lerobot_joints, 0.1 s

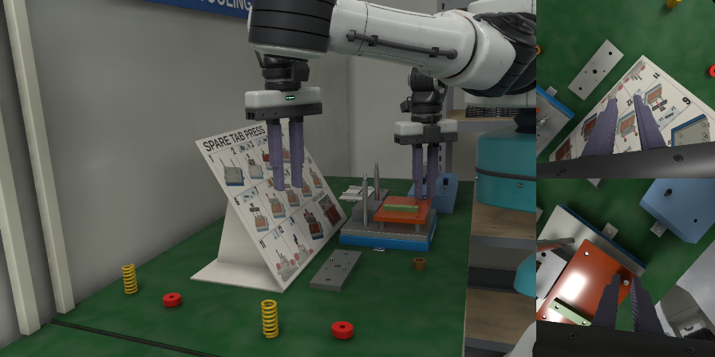R joints 93 23 -101 122 -92 80 136, 318 -50 81, 0 0 -100, -60 -80 0, 18. L joints 128 75 -120 122 101 -91 30, 361 340 178, 0 0 -100, 25 97 0, 26. Torso joints 333. Base. Camera -244 907 370, 74 -64 -22, -66 -75 -6
{"right_j1.pos": 93.3, "right_j2.pos": 23.4, "right_j3.pos": -100.7, "right_j4.pos": 122.1, "right_j5.pos": -92.5, "right_j6.pos": 80.3, "right_j7.pos": 135.9, "right_grip.pos": 14, "left_j1.pos": 127.9, "left_j2.pos": 75.1, "left_j3.pos": -120.4, "left_j4.pos": 121.8, "left_j5.pos": 101.2, "left_j6.pos": -90.6, "left_j7.pos": 29.6, "left_grip.pos": 20, "t1.pos": 333.2, "forward.pos": 0.0, "left.pos": 0.0, "turn_left.pos": 0.0}

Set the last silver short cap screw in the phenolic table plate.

{"right_j1.pos": 94.5, "right_j2.pos": 23.6, "right_j3.pos": -99.4, "right_j4.pos": 122.3, "right_j5.pos": -90.7, "right_j6.pos": 81.3, "right_j7.pos": 135.7, "right_grip.pos": 14, "left_j1.pos": 127.9, "left_j2.pos": 75.1, "left_j3.pos": -120.4, "left_j4.pos": 121.8, "left_j5.pos": 101.2, "left_j6.pos": -90.6, "left_j7.pos": 29.6, "left_grip.pos": 20, "t1.pos": 333.2, "forward.pos": 0.0, "left.pos": -0.1, "turn_left.pos": 0.0}
